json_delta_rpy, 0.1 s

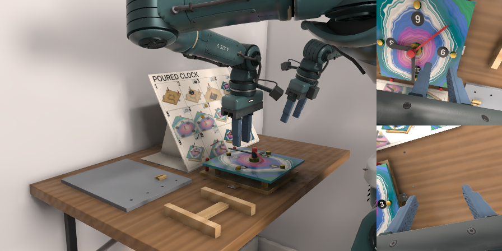R 366 -229 133, 32 0 -95, 6 -100 2, 76. L 354 52 116, 7 -10 -99, 2 99 -10, 27. Base. Camera -147 773 354, 67 -71 -23, -72 -69 0

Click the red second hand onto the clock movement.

{"left": {"position": {"x": 0.2, "y": 9.2, "z": 1.4}, "rotation": {"roll": -0.9, "pitch": -0.3, "yaw": 6.0}}}
